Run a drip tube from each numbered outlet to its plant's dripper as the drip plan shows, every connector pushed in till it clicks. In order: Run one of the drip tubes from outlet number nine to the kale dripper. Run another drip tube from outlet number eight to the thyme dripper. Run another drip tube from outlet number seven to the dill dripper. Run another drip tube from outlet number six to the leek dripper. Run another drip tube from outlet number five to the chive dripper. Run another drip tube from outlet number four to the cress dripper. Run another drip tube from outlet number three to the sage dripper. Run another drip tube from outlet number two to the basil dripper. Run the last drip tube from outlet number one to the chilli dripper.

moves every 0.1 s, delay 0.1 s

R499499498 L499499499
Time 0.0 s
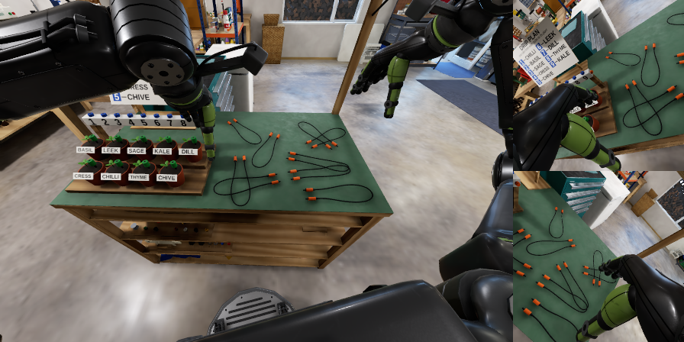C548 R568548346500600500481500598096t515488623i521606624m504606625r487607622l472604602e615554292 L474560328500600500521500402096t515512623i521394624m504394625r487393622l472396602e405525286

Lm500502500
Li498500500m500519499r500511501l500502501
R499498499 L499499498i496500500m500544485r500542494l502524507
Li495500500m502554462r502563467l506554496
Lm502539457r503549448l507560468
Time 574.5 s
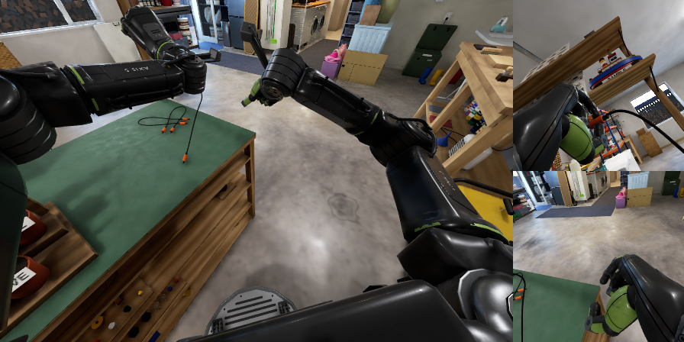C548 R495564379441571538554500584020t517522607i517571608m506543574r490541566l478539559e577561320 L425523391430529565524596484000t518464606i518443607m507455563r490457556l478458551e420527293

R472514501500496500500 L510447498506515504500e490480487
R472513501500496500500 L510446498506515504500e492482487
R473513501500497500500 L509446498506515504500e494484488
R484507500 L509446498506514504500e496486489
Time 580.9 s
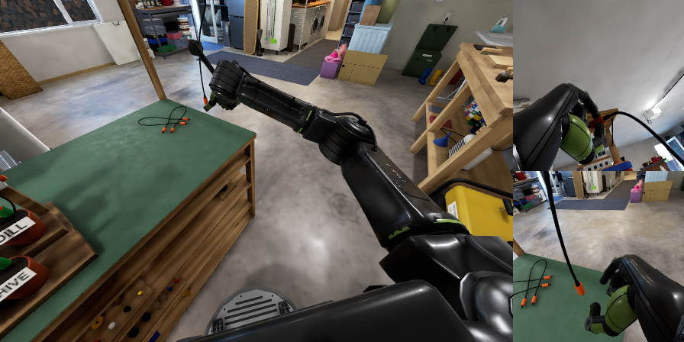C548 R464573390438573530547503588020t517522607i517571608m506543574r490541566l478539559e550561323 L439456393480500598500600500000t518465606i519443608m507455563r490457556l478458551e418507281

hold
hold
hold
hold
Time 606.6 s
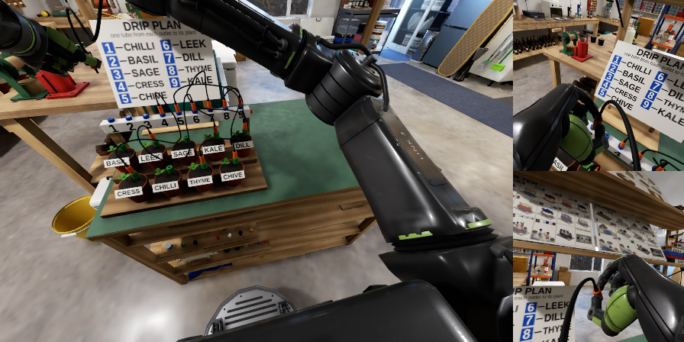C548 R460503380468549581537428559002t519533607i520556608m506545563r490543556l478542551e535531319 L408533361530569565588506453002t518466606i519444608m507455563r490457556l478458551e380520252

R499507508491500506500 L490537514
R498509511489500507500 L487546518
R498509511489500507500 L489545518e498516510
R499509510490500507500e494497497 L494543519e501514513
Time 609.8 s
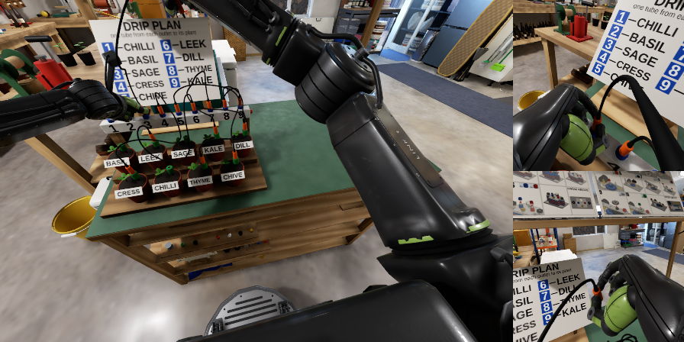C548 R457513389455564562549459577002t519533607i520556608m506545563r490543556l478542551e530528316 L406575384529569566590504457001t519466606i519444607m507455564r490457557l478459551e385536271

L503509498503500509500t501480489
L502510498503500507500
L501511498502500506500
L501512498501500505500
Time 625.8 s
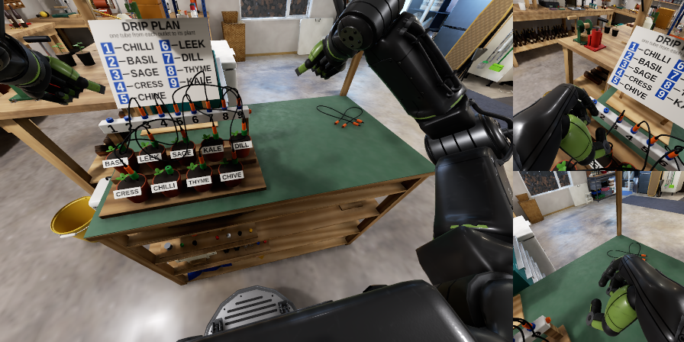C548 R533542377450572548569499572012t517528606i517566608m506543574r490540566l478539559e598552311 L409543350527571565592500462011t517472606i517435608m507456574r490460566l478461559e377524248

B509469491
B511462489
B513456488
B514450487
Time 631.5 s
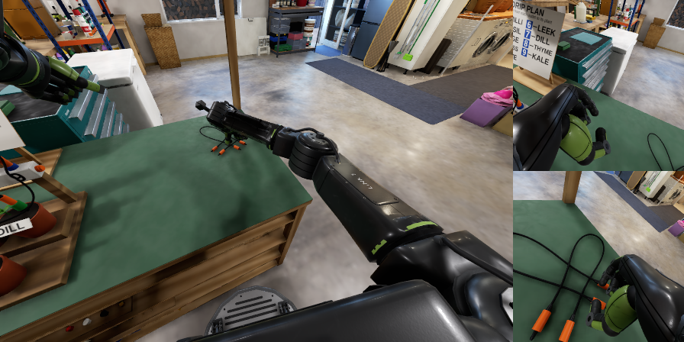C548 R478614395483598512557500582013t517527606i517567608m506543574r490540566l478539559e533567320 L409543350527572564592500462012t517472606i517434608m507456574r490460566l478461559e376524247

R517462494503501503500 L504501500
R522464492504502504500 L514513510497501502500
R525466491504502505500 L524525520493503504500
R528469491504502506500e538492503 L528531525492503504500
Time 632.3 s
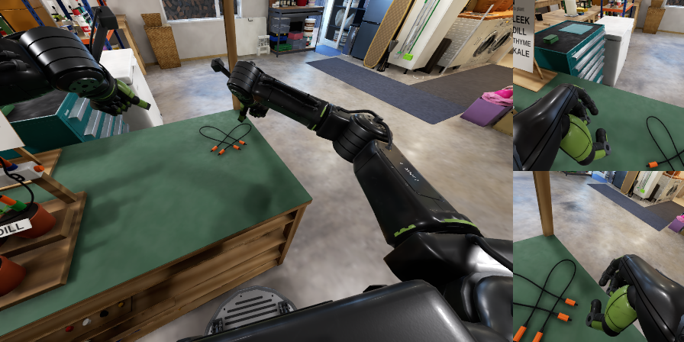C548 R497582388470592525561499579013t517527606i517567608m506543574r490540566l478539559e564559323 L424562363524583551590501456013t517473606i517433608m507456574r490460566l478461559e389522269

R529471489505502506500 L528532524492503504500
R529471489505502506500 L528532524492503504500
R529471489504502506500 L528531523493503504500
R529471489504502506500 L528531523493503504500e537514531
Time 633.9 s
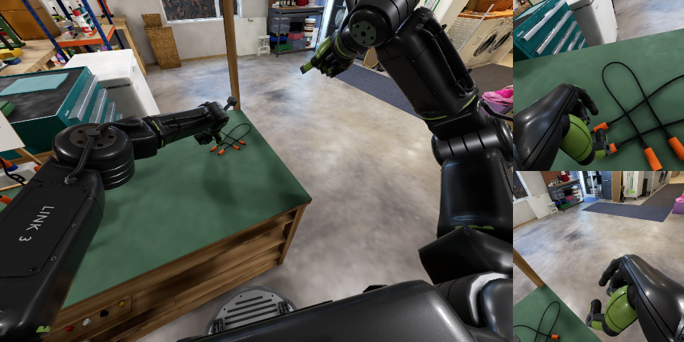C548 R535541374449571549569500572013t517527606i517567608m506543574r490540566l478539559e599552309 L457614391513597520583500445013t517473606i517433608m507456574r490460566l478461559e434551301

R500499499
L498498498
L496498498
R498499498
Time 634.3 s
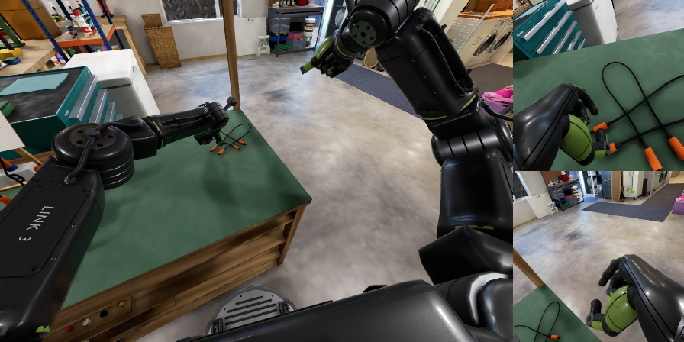C548 R535541374449571548569500572013t517527606i517567608m506543574r490540566l478539559e599552309 L456614391513597520583500445013t517473606i517433608m507456574r490460566l478461559e434551301

hold
hold
hold
L499501498
R499498499 L498503498500499500500
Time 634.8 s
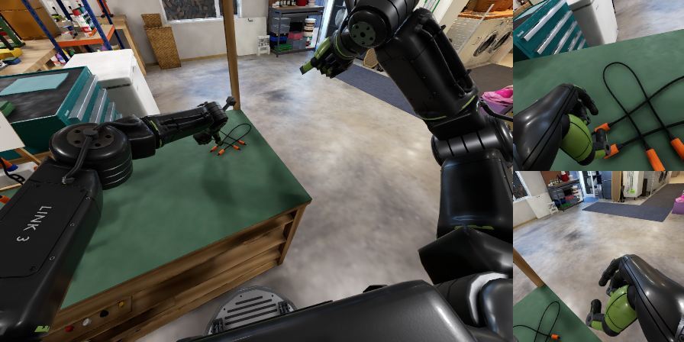C548 R535541374449571548569500572013t517527606i517567608m506543574r490540566l478539559e599552309 L456614391513597521583500445013t517473606i517433608m507456574r490460566l478461559e434550301

L498504499
L499504499
L498504498
L498504498500499500500
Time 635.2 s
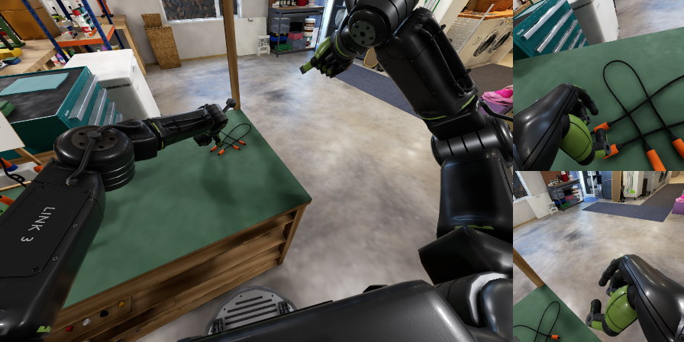C548 R535541374449571548569500572013t517527606i517567608m506543574r490540566l478539559e599552309 L455616391513597520584500446013t517473606i517433608m507456574r490460566l478461559e434552301

L498504499
L498504499
L498504498
L497503498500499500500
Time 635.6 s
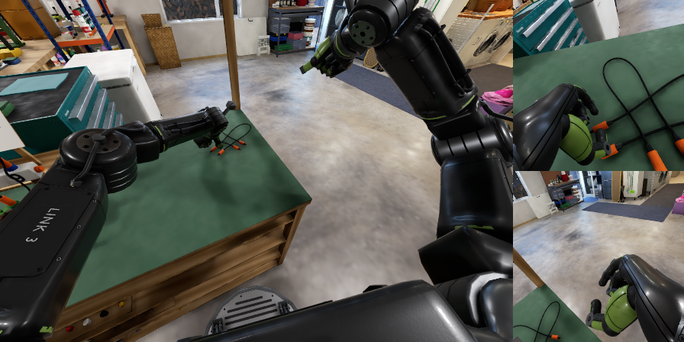C548 R535541374449571548569500572013t517527606i517567608m506543574r490540566l478539559e599552309 L455619391513597520584500446013t517473606i517433608m507456574r490460566l478461559e434553301

L498503499
L498504499
L499504499
L498504499
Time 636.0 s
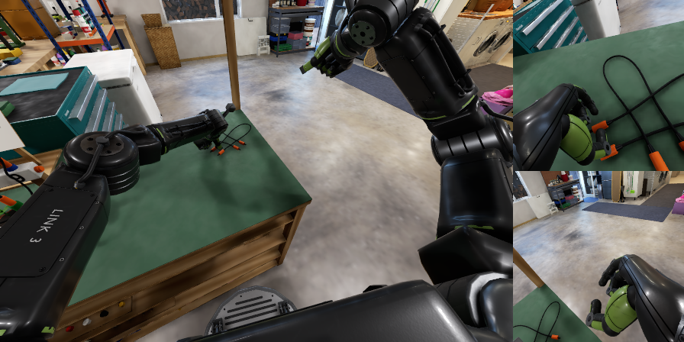C548 R535541374449571548569500572013t517527606i517567608m506543574r490540566l478539559e599552309 L454621391513597520585500447013t517473606i517433608m507456574r490460566l478461559e435555301

L498504499
L497503499
L496502500
L496502501
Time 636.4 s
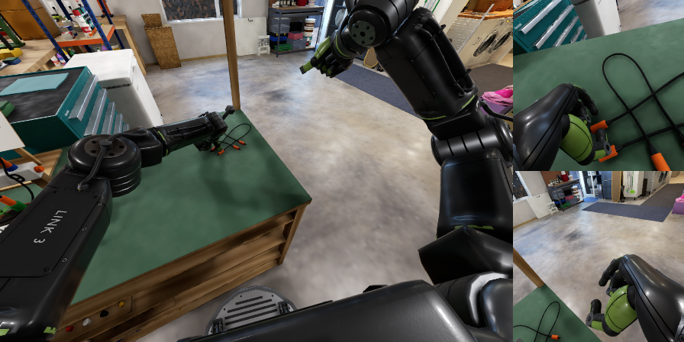C548 R535541374449571548569500572013t517527606i517567608m506543574r490540566l478539559e599552309 L453623392513597520585500447013t517473606i517433608m507456574r490460566l478461559e435556301

L500499498
L502500497
L501500498
hold
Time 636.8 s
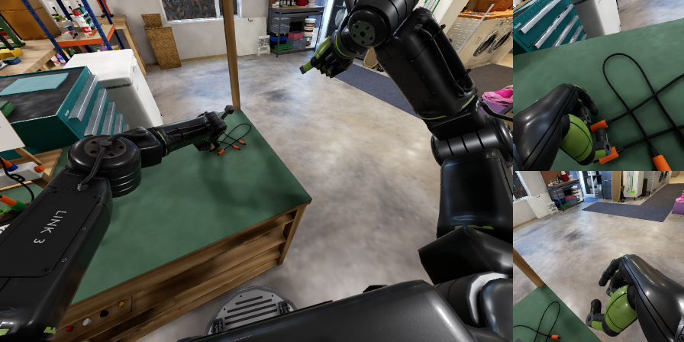C548 R535541374449571548569500572013t517527606i517567608m506543574r490540566l478539559e599552309 L453623392513597520585500447013t518473606i517433608m507456574r490460566l478461559e435556301

Lt499501500
hold
L500501498t499496501i500505500
L500502498t500495501
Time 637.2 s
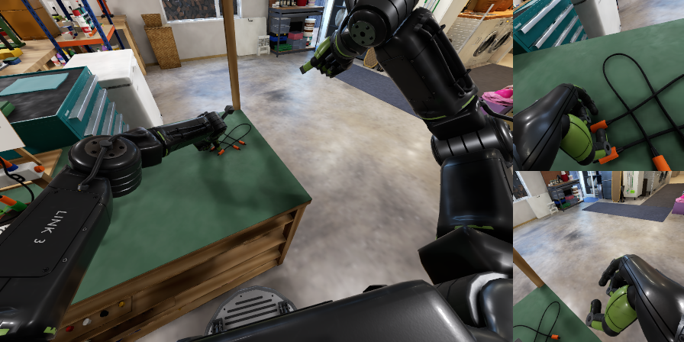C548 R535541374449571548569500572013t517527606i517567608m506543574r490540566l478539559e599552309 L453623392513597520585500447014t517473606i517433608m507456574r490460566l478461559e435556301

L500504498t500496500i501505500
Li501506500
Lt500499500
Lt499499500i500506499
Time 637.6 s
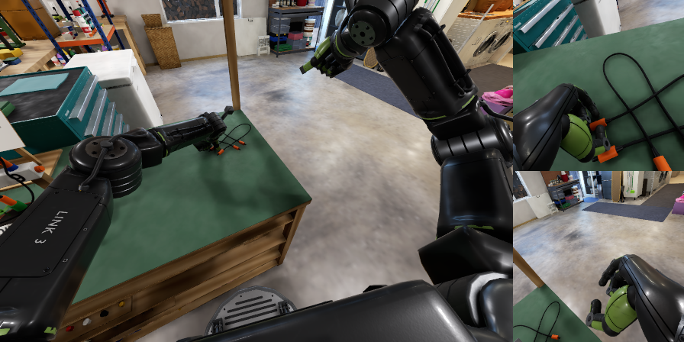C548 R535541374449571548569500572013t517527606i517567608m506543574r490540566l478539559e599552309 L453623392513597520585500447005t518467606i518439608m507456574r490460566l478461559e435557302

Lt499498500i500506499
Lt500501500i500501500
Lt501498498i501503498m500500499r500500499
Lt501494497i501505496m500500497r500500497l501500497
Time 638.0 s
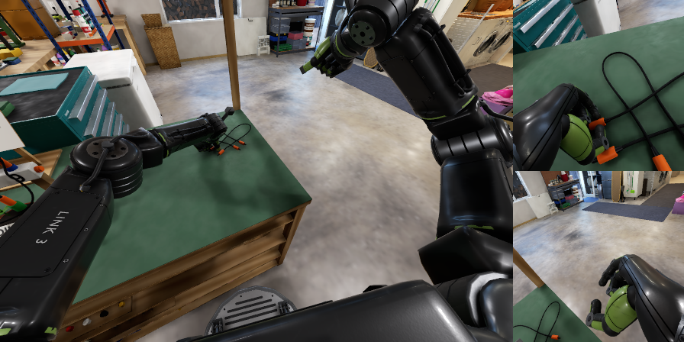C548 R535541374449571548569500572013t517527606i517567608m506543574r490540566l478539559e598552309 L453624392513597520585500447002t517467606i518444608m507456574r490460566l478461559e435557301

Lt500493497i501506496
Lt500495498i501506497m500500497r500500497
Lt500498499i501503498m500500497r500500497l501499498
Lt499499499m500500497l500500498
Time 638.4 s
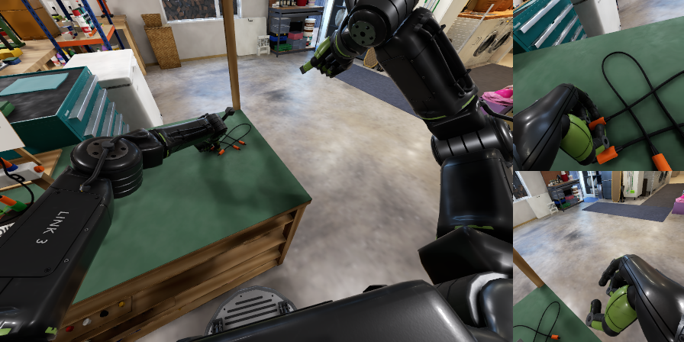C548 R535541374449571548569500572013t517527606i517567608m506543574r490540566l478539559e598552309 L453624392513597520585500447001t518466606i519443608m507456570r490460562l479461556e435557301

Li500503499m500500497r500500497l500500498
Lm500500497r500499498l500499498
hold
hold
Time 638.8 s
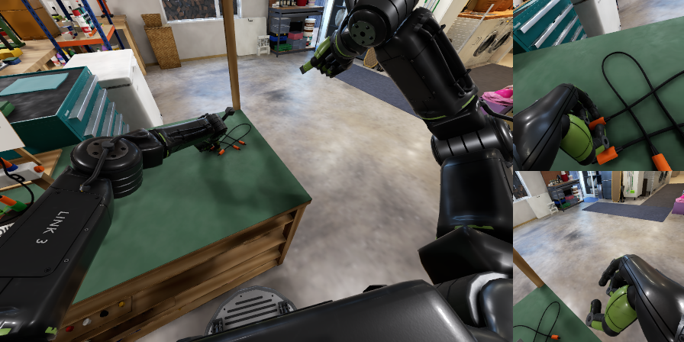C548 R535541374449571548569500572013t517527606i517567608m506543574r490540566l478539559e598552309 L453624392513597520585500447001t518466606i518443608m507456567r490460559l479460554e435557301

Lt500499499m500499499r500499499
hold
L499499499
L496499501e502509501
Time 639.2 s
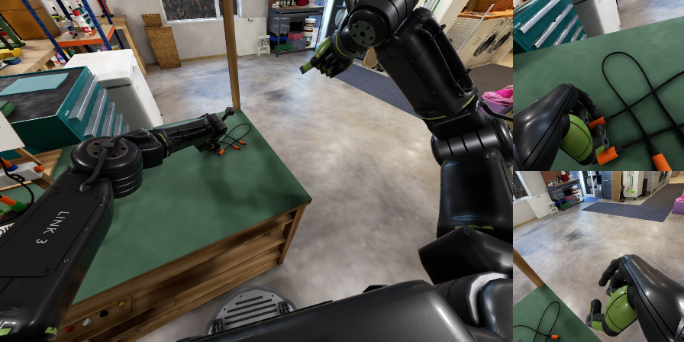C548 R535541374449571548569500572013t517527606i517567608m506543574r490540566l478539559e598552309 L453624392513597520585500447002t518466606i518443608m507455565r490459558l479459553e435557301

L494499502e501510500
L492499502e501507500
L494499501i501503498e502506501
L497499500
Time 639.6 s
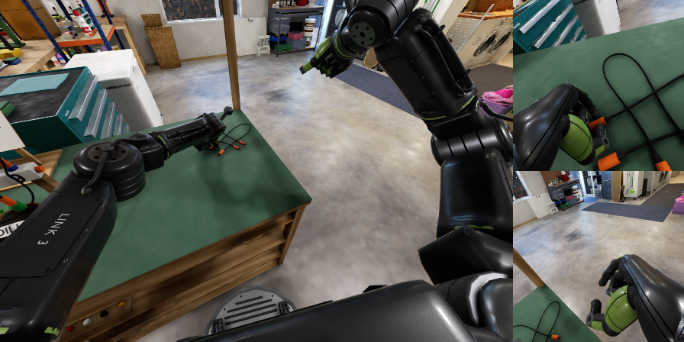C548 R535541374449571548569500572013t517527606i517567608m506543574r490540566l478539559e599552309 L451624393513597520585500447002t518466606i518443608m507455565r490459558l479459553e435560301

L498499499
hold
hold
Li500502499
Lt500499500i500501500
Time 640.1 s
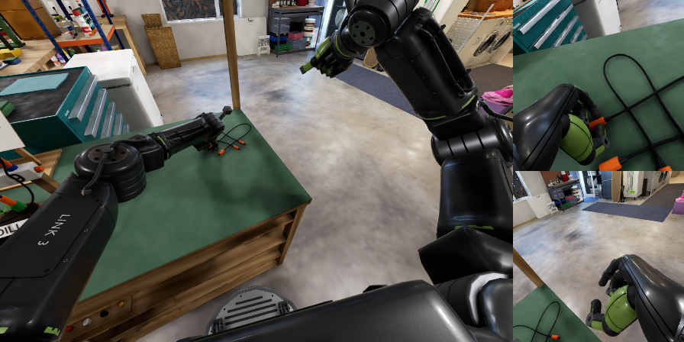C548 R535541374449571548569500572013t517527606i517567608m506543574r490540566l478539559e599552309 L451624393513597520585500447002t518466606i519443608m507455565r490459558l479459553e435560301

Lt500502500i500498500
Lt500504501i500496500
Lt500507501i499492499m500500501r500500501l500500501
Lt499505501i499493500m500501505r500500503l500502503
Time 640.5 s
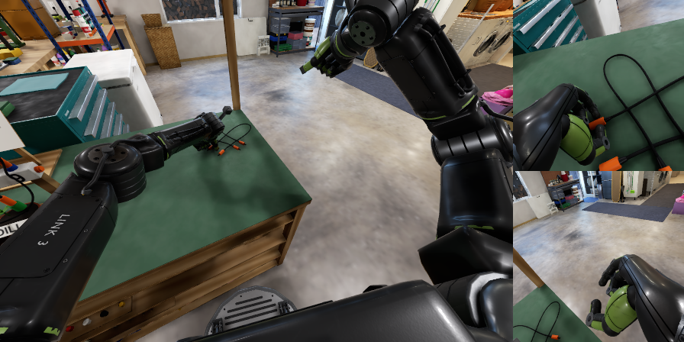C548 R535541374449571548569500572013t517527606i517567608m506543574r490540566l478539559e599552309 L451624393513597520585500447005t518468606i519441608m507455565r490459558l479459553e435560301

Lt499501500m499500506r500500504
Lm499500506r500500504l501502503
Lm500500504l501501502
Lm500501503r499500502
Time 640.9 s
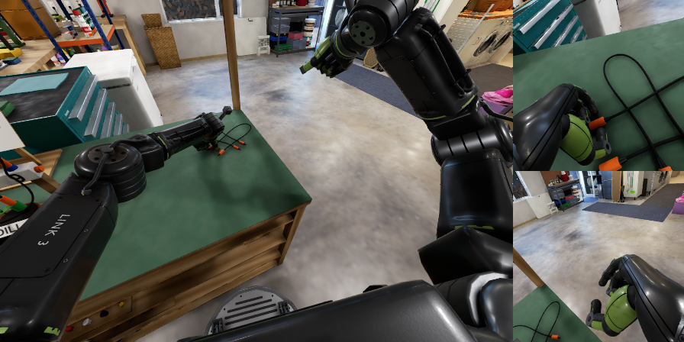C548 R535541374449571548569500572013t517527606i517567608m506543574r490540566l478539559e599552309 L451624393513597520585500447012t518472607i518434608m506456571r490459562l479461556e435560301

Lr499500502l500500501
L499500498l500500501
hold
L499501498r500501501l500499501
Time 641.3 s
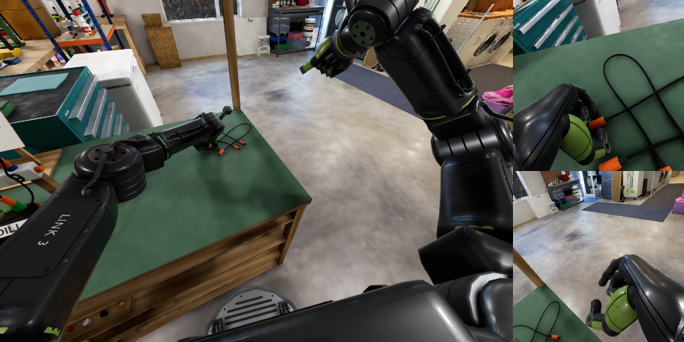C548 R535541374449571548569500572013t517527606i517567608m506543574r490540566l478539559e599552309 L451624393513597520585500447011t517471607i518434608m506457574r490459565l479462558e435560301

hold
L499501499l500499501
hold
L499499499
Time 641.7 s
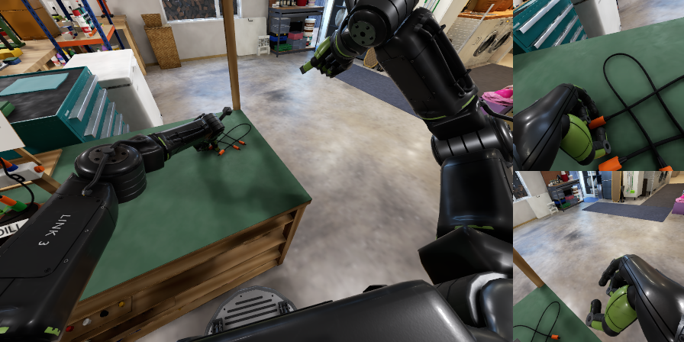C548 R535541374449571548569500572013t517527606i517567608m506543574r490540566l478539559e598552309 L451625394513597520585500447011t517471606i518434608m506457574r490460566l478461559e435561301

hold
hold
L500499498
Li499500500
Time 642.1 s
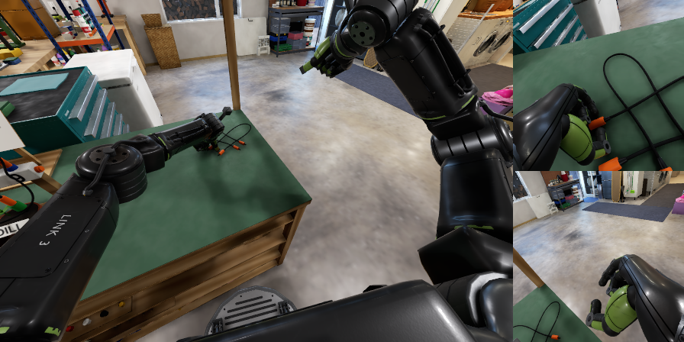C548 R535541374449571548569500572013t517527606i517567608m506543574r490540566l478539559e598552309 L451625393513597520585500447011t518471606i517434608m506457574r490460566l478461560e435561301

Lt500501500
Lt500499500i500501500
L500500498t500496500i501505500
L500501498
L499502498t500496500i500505500
Li500505500
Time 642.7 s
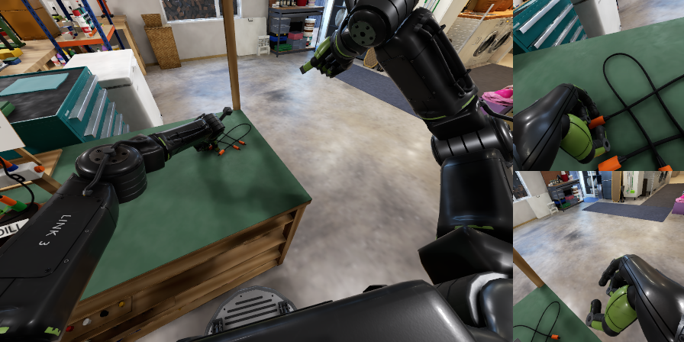C548 R535541374449571549569500572013t517527606i517567608m506543574r490540566l478539559e598552309 L451625394513597520585500447005t518468606i518439608m506457574r490460566l478461560e435561301

hold
Lt500503500i501505500
Lt500500499i500501499
Lt500496498i500503498m500500498r500500498l501500498
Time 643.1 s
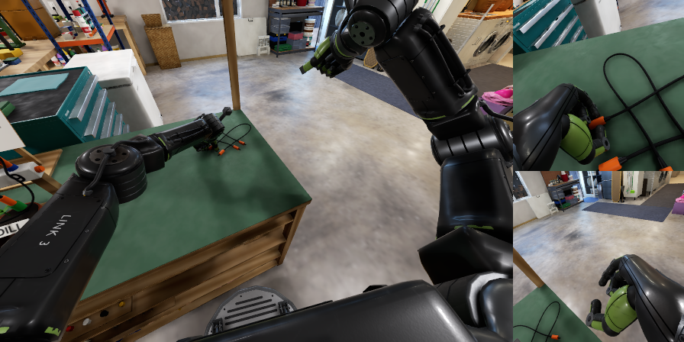C548 R535541374449571548569500572013t517527606i517567608m506543574r490540566l478539559e598552309 L450625394513597520585500447004t518468606i519443608m506457574r490460566l478461560e435561301

Lt501492497i501505497m500500497r500500497
Lm500500497l501500497
Lt500493498i501506498m500500497r500500497
Lm500500497r500500497l501500498
